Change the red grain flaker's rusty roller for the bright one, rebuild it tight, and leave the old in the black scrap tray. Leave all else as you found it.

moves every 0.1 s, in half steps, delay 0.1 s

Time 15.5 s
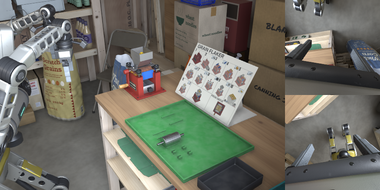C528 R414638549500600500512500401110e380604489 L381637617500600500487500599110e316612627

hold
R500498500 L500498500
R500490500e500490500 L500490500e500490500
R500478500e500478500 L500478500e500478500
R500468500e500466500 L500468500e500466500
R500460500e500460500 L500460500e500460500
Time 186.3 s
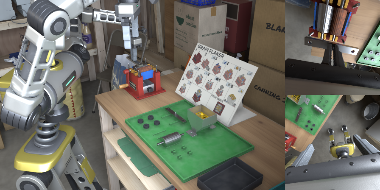C528 R487583489500600500482500402110e437549442 L482654629500600500550500413007e412587615

L557504391
L558516387e560530516
L558528387e570550521
L557538389e579574521
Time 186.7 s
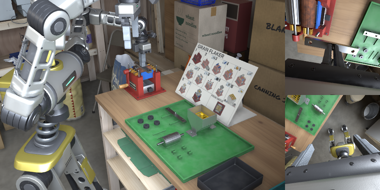C528 R487583489500600500482500402110e437549442 L494656606500600501549501413007e422590617

L552544398e585590514
L546546411
L541548420
L545552416e585650472
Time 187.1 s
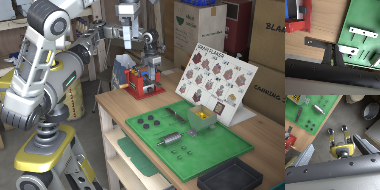C528 R487583489500600500482500402110e436549442 L505666585500600500549500413007e440609620

L551558404e591632450
L554562398
L550566400
L539572418
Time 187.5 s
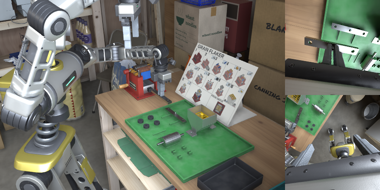C528 R487583489500600500482500402110e436549442 L515679565500600500550501413007e458637611

L529578440
L517574469
L506566489
L500546500
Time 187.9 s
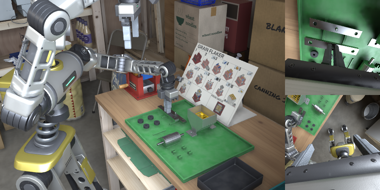C528 R487583489500600500482500402110e436549442 L521694554500600500550500413007e466649600

L498530500
L498512500
L498504500
hold
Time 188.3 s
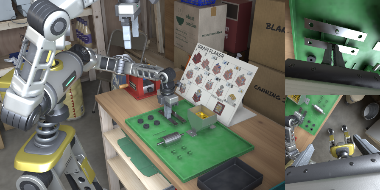C528 R487583489500600500482500402110e437549442 L520700554500600500549500413007e465651600

hold
L500502500500500500540
L500502500500500500540
L500500500500500500540
L500500500500502500540
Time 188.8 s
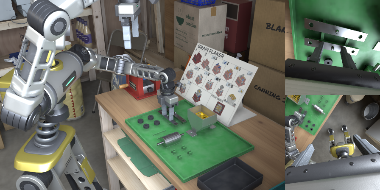C528 R487583489500600500482500402110e437549442 L520700554500600500550500413047e465651600

L500500500500502500540
L500500500500500500500
hold
hold
L500494500
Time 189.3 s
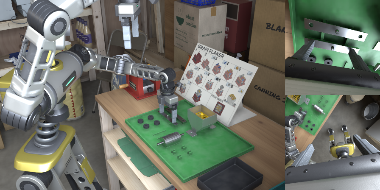C528 R487583489500600500482500402110e437549442 L520700554500600500549500413096e465651600

L500482500
L500464502
L499440506500502500500
L493424521500512500500
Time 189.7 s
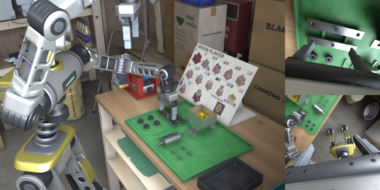C528 R487583489500600500482500402110e437549442 L520695555500600500549500413096e465650600

L484422549500528500500
L474428577500544500500
L469436594500554502500
L466442601500558502500
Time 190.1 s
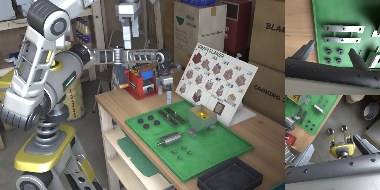C528 R487583489500600500482500402110e437549442 L517679567501600500527500404096e461640608

L466444603500558500500
L465444605500560500500
L465444605500560502500
L467448605500560502500
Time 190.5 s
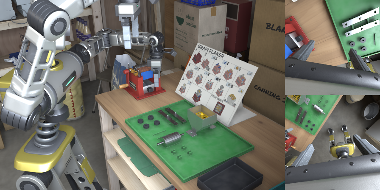C528 R487583489500600500482500402110e437549442 L509667589500600500483500401096e446620619

L465454609500560500500
L464462611500562500500
L462472614500562500500
L464486613500560500500
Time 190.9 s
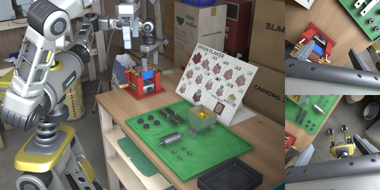C528 R487583489500600500482500402110e437549442 L502657612500600500442500418096e432599620

L465498609502556500500
L471514592502548500500
L479532566502536500500
L488550538500522502500
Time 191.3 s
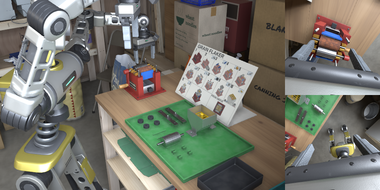C528 R487583489500600500482500402110e437549442 L495658634501600500416500445096e425595619

L494562515
L499560504
L500542500
L500524500
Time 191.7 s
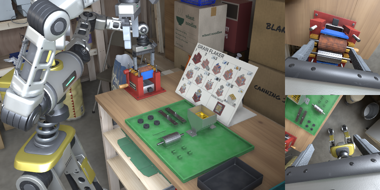C528 R487583489500600500482500402110e437549442 L494670637500600500413500451096e426597620

hold
hold
hold
L500500500500500500460
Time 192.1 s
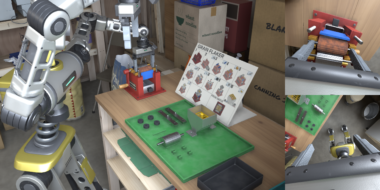C528 R487583489500600500482500402110e437549442 L494672637500600500413500451096e427598620

L500500500500500500460
L500500500500500500460
L500500498500500500490
L500494500500500500490
L500484500500500500490
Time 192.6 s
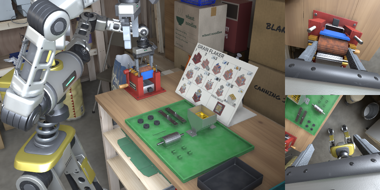C528 R487583489500600500482500402110e437549442 L494672637500600500413500451078e427598620

L500460500
L500428500e486492498
L502416489
L506420473
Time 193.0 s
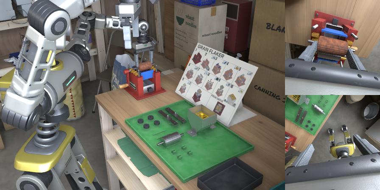C528 R487583489500600500482500402110e437549442 L494663637500600500413500451078e426597619

L509442442
L513468409
L517490384
L520502375
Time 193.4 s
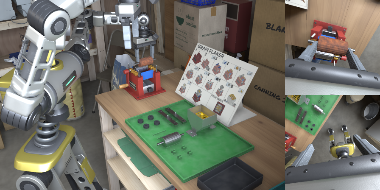C528 R487583489500600500482500402110e437549442 L497654623500600500413500451078e424595619

L519510373
L517516373
L517520373
L520526375
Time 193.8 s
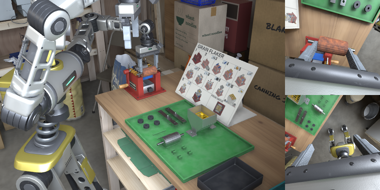C528 R487583489500600500482500402110e437549442 L500657596500600501413500451078e431599620

L520528377
L520530377e598642469
L520530377e597614451
L520528375e594572444
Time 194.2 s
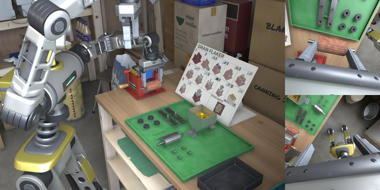C528 R487583489500600500482500402110e437549442 L504665570500600500413500450078e449625617

L518528375e589536441
L518530375e585514439
L516534380e580508434
L516542390e567524430
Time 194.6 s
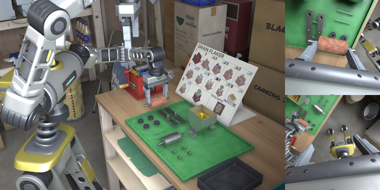C528 R487583489500600500482500402110e436549442 L508673543500600501413500451078e469635604

L513554409e546536436
L508570438e523538454
L504576465e504534475
L502570488e492528491
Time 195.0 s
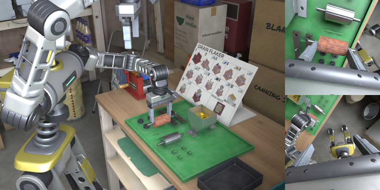C528 R487583489500600500482500402110e437549442 L511686526500600501413500451078e480642590

L500552498e490520500
L498532502e492512503
L498516502e496504503
hold
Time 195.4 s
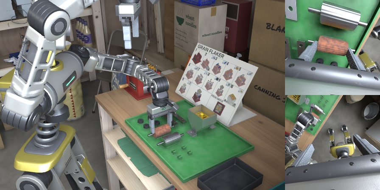C528 R487583489500600500482500402110e437549442 L511697525500600500413500451078e478647589

hold
hold
L500506500500500500518
hold
hold
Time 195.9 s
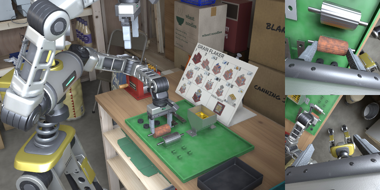C528 R487583489500600500482500402110e437549442 L511697525500600500413500451087e478647589

hold
L498498500
L500488500
L500472500
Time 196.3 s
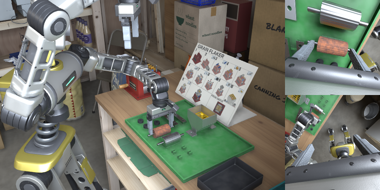C528 R487583489500600500482500402110e437549442 L511697525500600500413500451096e478647589

L502450498
L507436493
L518450473
L533476454500502500500
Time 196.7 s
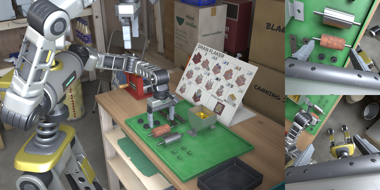C528 R487583489500600500482500402110e437549442 L512687524500600500413500451096e480644589

L541500442
L543514440
L533514454
L521510470
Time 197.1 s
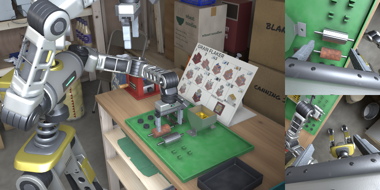C528 R487583489500600500482500402110e437549442 L520687512500600500413500451096e487644577

L510504486
hold
hold
L494508501
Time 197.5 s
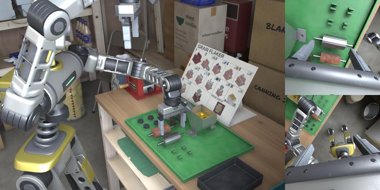C528 R487583489500600500482500402110e437549442 L522688509500600500413500451096e489644572

L488518502
L490534502
L494544501
L498540500
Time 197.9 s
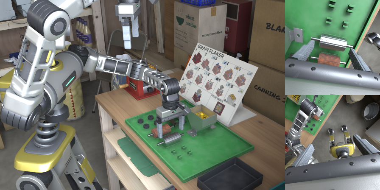C528 R487583489500600500482500402110e437549442 L520693510500600500413500451096e488646573

L500526500
L500512500
hold
L500500500
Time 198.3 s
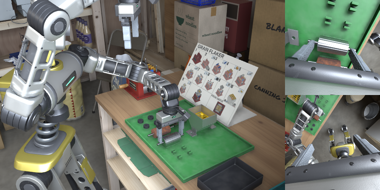C528 R487583489500600500482500402110e437549442 L520698510500600500413500451096e487648573

hold
L500500500500500500460
L500500500502500500460
L500500500502500500460
L500500500500500500500
L500500500500500500460
L500500500500500500490
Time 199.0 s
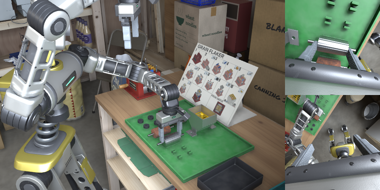C528 R487583489500600500482500402110e437549442 L520698510500600501413501451078e487648573

L500496500500500500490
L500486500500500500490
L500470500
L500438500
L498412502
L497396517e514442522
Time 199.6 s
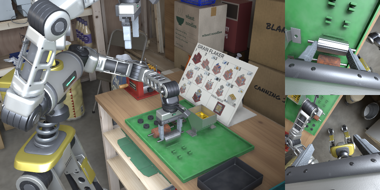C528 R487583489500600500482500402110e437549442 L520692510500600501413500451078e488646573

L492398540e508422545
L486418573e486434571
L478440601e462448589
L475458616e442456601
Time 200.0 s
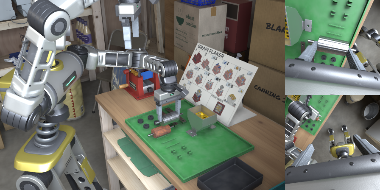C528 R487583489500600500482500402110e437549442 L519673518500600500413501451078e488633582

L473468620e429464597
L474474622e420468590
L476474622
L476474622
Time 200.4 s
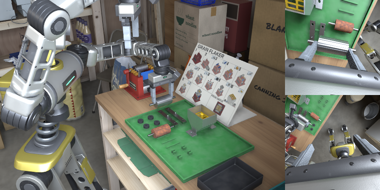C528 R487583489500600500482500402110e437549442 L513667543500600500413500451078e474625602

L474474622
L474474622500498500500
L473474620
L473474620
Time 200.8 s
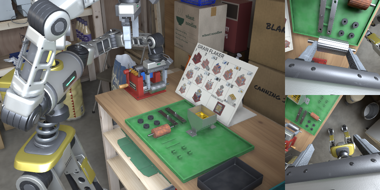C528 R487583489500600500482500402110e437549442 L508662569500600500413500451078e454619616

L474474622
L476474622
L475478620
L473482620
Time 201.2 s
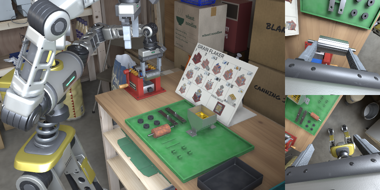C528 R487583489500600500482500402110e437549442 L503658595500600500413500451078e436613621

L473484620
L475488618
L476494609
L479502593
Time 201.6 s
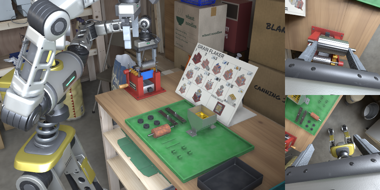C528 R487583489500600500482500402110e437549442 L498656621500600500413500451078e426609622

L483510570
L492514540
L496514515
L500508502
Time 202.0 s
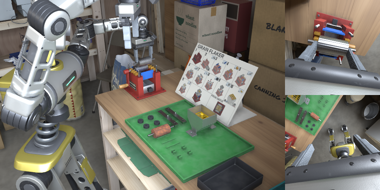C528 R487583489500600500482500402110e437549442 L494659637500600500413500451078e424608621

hold
hold
hold
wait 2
L499492496
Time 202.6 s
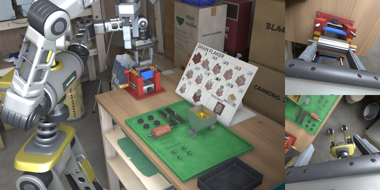C528 R487583489500600500482500402110e437549442 L494661638500600500413500451078e424608621

hold
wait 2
L498496500
L498500502
L498510500
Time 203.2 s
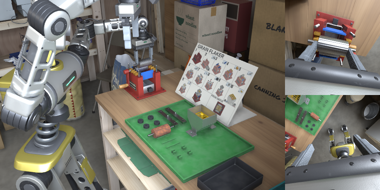C528 R487583489500600500482500402110e437549442 L494661637500600500413500451078e424608621

L498520498e502508502
L498524498
L500526500
L500526498
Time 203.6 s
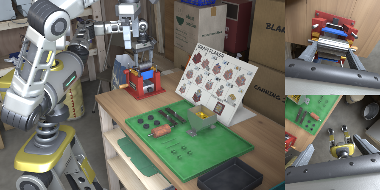C528 R487583489500600500482500402110e437549442 L494666638500600500413500451078e423609622

L500524498
L500516498
L498508498
L500500498
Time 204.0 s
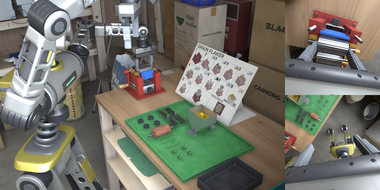C528 R487583489500600500482500402110e437549442 L494672638500600500413500451078e424609622

hold
hold
L500500500500500500518
hold
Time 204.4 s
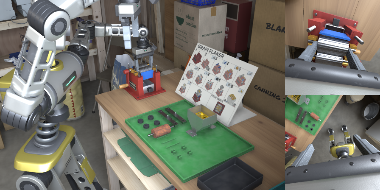C528 R487583489500600500482500402110e437549442 L494673637500600500413501451078e424609622

hold
hold
L498500500
L498488500
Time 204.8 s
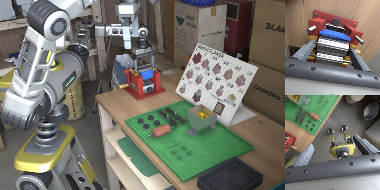C528 R487583489500600500482500402110e437549442 L494673637500600500413501451096e424609622

L500474498
L502452498
L503436493500496500500
L512440474500486500500
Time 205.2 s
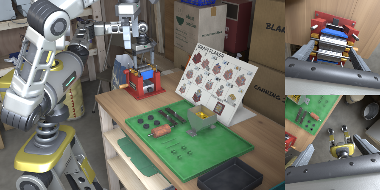C528 R487583489500600500482500402110e437549442 L494665637501600500413501450096e424608622

L524458447500474502500
L539480418498460502500
L548498401498450500500
L551512392500444500500
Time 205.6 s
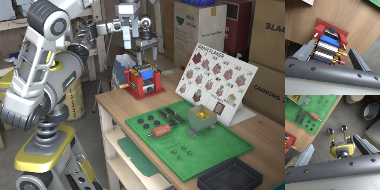C528 R487583489500600500482500402110e437549442 L500658624500600500427500432096e427609622

L551522390500440500500
L553532390500440500500
L551538392500442500500
L549542394500442498500
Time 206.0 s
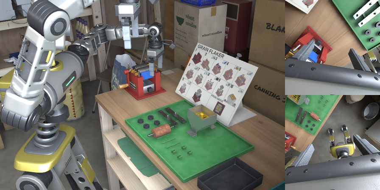C528 R487583489500600500482500402110e437549442 L511663601499600501462500408096e440615620

L548546397500442498500e573530476
L548548397498442498500
L550548398500442498500
L547552403500444500500
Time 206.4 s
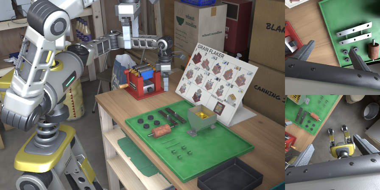C528 R487583489500600500482500402110e437549442 L521673578500600500503500400096e457622614

L542552410500446500500
L531554432498452500500
L519554456498460498500
L511542480500472498500
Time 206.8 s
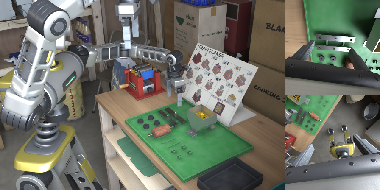C528 R487583489500600500482500402110e437549442 L529684561499600500539500408096e471630604

L503528493500484500500
hold
L500504500500498500500
hold
